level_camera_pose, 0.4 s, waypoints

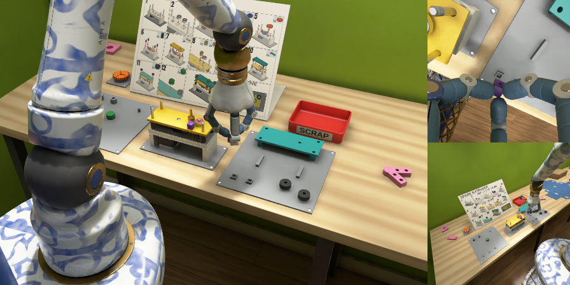R 32 601 786, 1 100 1, 91 0 -42, 10, tips 0 -14 132, 12 6 132, -11 6 132. Base. Camera 694, -1 62 79, 100 1 0
R508650446501600501591500458010t500500500i500500500m500500500 B500500500

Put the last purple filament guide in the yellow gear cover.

R495635461500600501591500458000t500506496i490495493m509495493
